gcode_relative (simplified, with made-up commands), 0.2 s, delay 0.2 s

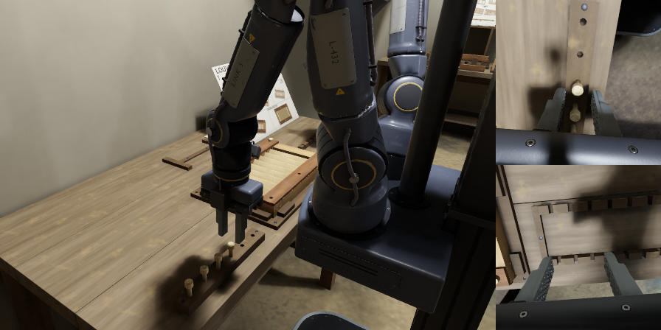R 325 -378 964, 0 0 -100, 0 -100 0, 60. L 240 296 900, 0 0 -100, -100 0 0, 30. Base. Camera -97 773 1338, 48 -76 -44, -84 -55 2

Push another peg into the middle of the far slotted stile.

T2 G91 G1 X0.9 Y0.3 Z-9.2
